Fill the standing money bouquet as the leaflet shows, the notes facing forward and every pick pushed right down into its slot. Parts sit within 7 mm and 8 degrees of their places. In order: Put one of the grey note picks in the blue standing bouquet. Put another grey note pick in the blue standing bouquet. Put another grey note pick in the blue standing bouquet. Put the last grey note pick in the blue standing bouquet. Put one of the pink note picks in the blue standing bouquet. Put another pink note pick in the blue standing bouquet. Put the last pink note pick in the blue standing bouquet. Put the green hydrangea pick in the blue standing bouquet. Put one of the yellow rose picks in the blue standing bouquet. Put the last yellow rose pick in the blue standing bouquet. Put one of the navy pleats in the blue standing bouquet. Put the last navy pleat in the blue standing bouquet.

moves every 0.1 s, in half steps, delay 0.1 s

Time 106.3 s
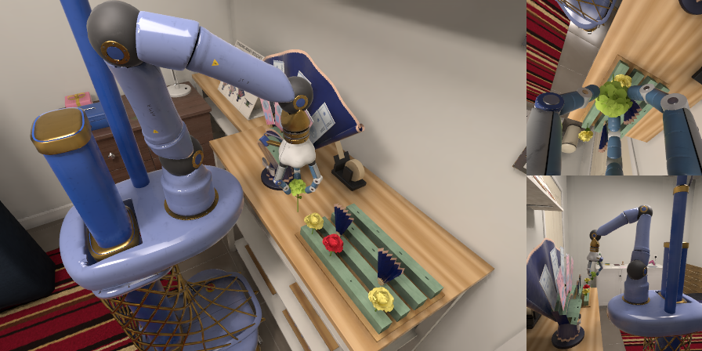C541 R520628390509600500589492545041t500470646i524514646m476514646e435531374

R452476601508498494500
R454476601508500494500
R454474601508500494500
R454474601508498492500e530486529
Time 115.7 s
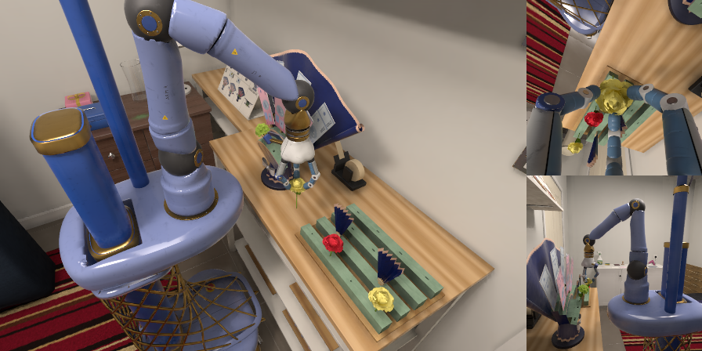C541 R520634404507600497589495545040t500471646i524514646m476514646e445527392

R424462573494502492500e486504482
R426464573496502493500e498498506
R426466573496502493500e507492521
R424468575495500495500e514490531
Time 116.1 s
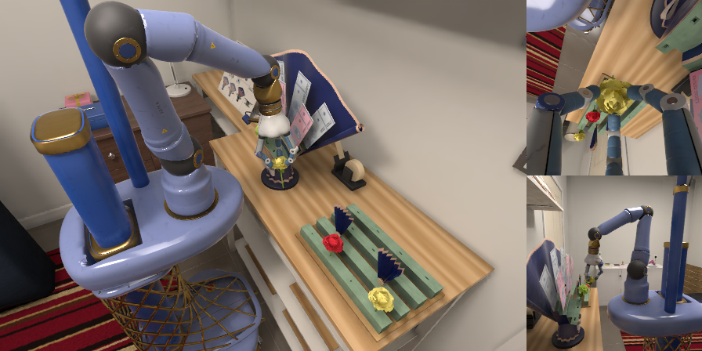C541 R507626419516598491590489543040t500471646i524514646m476514646e435531374

R423470577495500495500e520486541
R423472579496500493500e523480554
R424478583496500493500e525476569
R425482585496500493500e527472584
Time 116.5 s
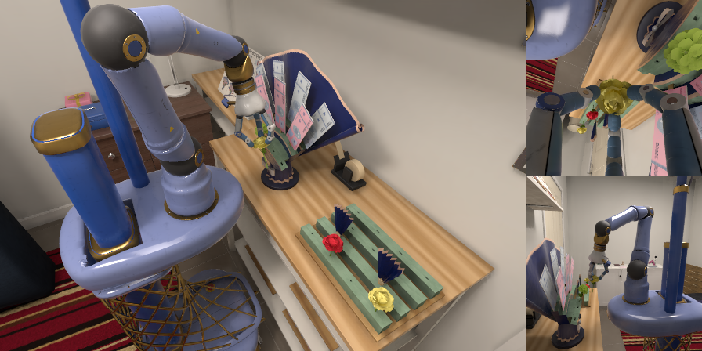C541 R494619433523597488589485543040t500471646i524514646m476514646e434532372

R432488589496500493500e527472600
R441492594496502493500e526472617
R456496600494502490500
R476498605495500488500
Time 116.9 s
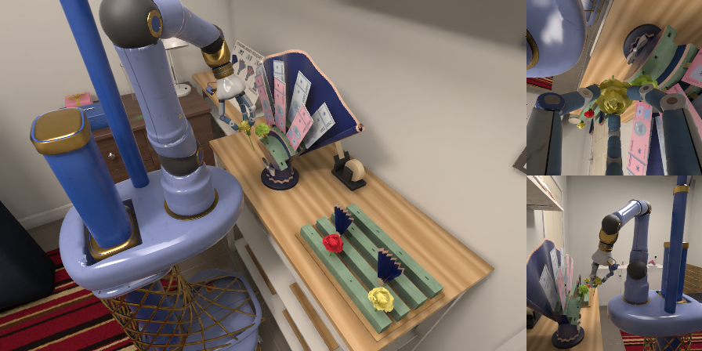C541 R481615454531594483588478543040t500471646i524514646m476514646e437528384

R494502600495500488500
R510506586494500490500
R520512563496500493500
R522522541500500494500
